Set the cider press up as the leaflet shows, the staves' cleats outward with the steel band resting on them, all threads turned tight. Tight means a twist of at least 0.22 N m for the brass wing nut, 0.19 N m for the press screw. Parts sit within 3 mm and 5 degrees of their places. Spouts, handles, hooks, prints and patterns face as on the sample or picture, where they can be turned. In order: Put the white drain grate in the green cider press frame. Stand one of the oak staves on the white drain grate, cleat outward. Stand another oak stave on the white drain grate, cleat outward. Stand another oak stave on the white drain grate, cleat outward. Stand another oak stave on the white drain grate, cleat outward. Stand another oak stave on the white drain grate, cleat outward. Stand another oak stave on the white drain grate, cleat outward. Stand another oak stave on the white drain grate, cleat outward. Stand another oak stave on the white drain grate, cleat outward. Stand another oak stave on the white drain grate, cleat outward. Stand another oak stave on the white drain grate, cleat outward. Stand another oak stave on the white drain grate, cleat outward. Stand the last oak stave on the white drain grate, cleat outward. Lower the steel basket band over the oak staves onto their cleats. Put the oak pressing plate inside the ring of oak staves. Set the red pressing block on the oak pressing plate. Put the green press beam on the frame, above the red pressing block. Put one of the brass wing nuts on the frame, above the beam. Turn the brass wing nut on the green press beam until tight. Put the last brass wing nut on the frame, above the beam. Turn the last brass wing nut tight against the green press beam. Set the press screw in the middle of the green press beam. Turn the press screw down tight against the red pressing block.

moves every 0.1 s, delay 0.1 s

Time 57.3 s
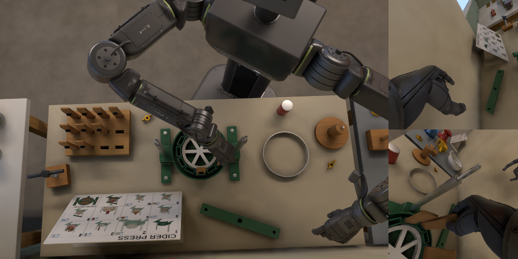C578 R520767283491598481592501460007t514533603i518553604m503552602r491533555l482533550e442697333 L583725232492599494576511564032t513491604i513430606m505464562r491466556l482468550e654711298

hold
hold
hold
R499500502500499501500
R499500502502498502500
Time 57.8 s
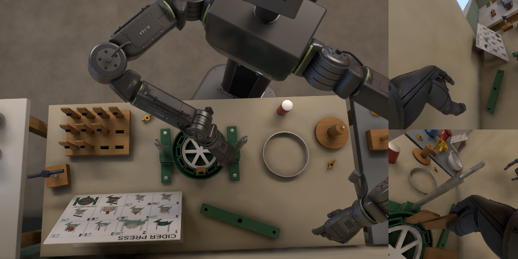C578 R520768283491598481592501460007t514533603i518553604m503552602r491533555l482533550e442697333 L583725232492599494576511564032t513491604i513430606m505464562r491466556l482468550e654711298

R499501502503497502500
R499502501
R499504501
R499506501
